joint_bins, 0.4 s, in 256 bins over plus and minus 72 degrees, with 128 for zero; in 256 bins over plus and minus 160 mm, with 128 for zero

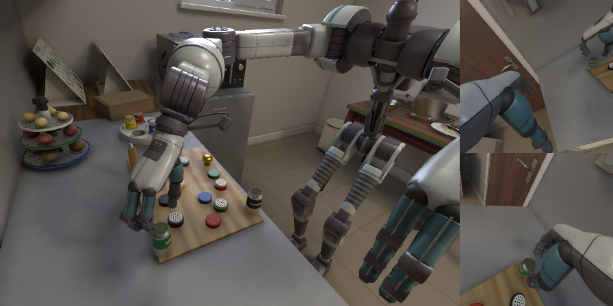R joints 109 28 -90 78 66 -53 32, 909 -20 941, -1 0 -100, 90 43 -1, 53, tips 21 21 153, 30 94 155, 6 95 155. L joints 82 60 -42 115 56 -86 42, 722 319 1078, 0 0 -100, -100 0 0, 119, tips 22 14 152, 30 -130 154, 6 -130 154. Torso joints 455. Base. Camera 1030 312 1311, -56 -63 -53, -78 61 10

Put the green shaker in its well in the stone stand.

127 126 128 126 127 128 128 113 128 128 128 128 128 128 128 128 128 128 128 128 128 128 128 128 255 128 128 128 128 128 128 128 128 128 128 128 128 128
